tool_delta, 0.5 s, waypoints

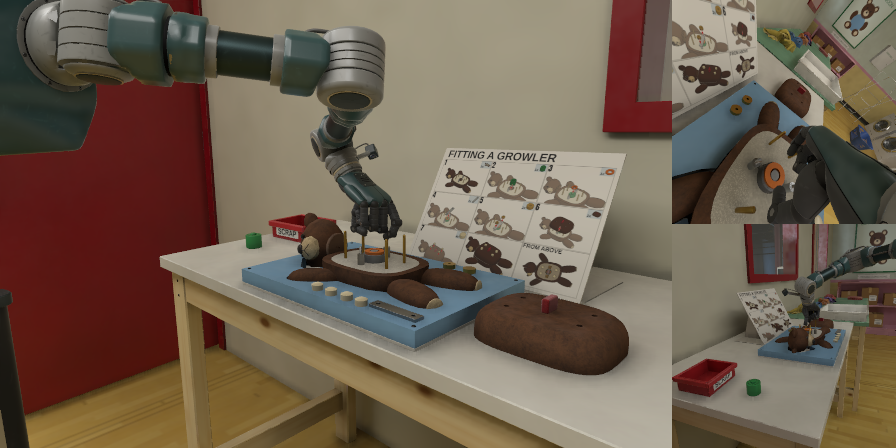R 72 237 991, 0 100 -1, 68 -1 -73, 28, tips 16 17 107, 16 77 107, 6 43 74, -10 41 66, -21 39 60. Base. Camera 308, 0 20 98, 100 2 0

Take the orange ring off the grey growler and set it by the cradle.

R499500528500500500501t499500500i500500500m500500500l501500500 B500500500
